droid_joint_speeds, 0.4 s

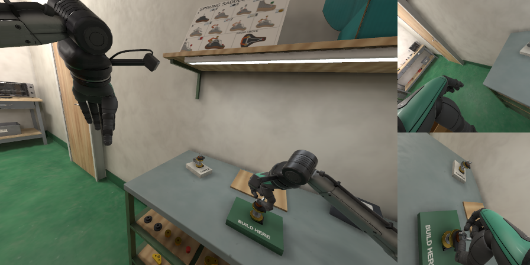R joints -26 60 59 139 56 -96 29, 364 -447 951, -9 -18 -98, 95 -30 -3, 12, tips 17 28 106, 17 66 108, 7 44 71, -10 40 62, -22 39 56. L joints 125 13 -76 76 74 -97 61, 564 -28 1164, 0 0 -100, -100 0 0, 96, tips 15 12 123, 21 -106 124, 4 -106 125, -13 -107 122, -28 -104 102. Torso joints 187. Base. Camera 173 -48 1280, 81 -52 -27, -51 -85 10

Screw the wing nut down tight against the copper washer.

[0.21, -0.01, 0.14, -0.72, 1.46, 0.15, -2.34, 0.88, 0.000, 0.000, 0.000, 0.000, 0.000, 0.000, 0.000, 0.000, 0.000, 0.000, -0.001, 0.003, -0.002, 0.001, 0.002, 0.00, 0.00, 0.00, -0.01, 0.00, 0.00, -0.01, 0.00, 0.000, 0.000, 0.000, 0.000, 0.000, 0.000, 0.000, 0.000, 0.000, 0.000, 0.000, 0.000, 0.000, 0.000, 0.000, -0.001, 0.000, 0.000, 0.000]
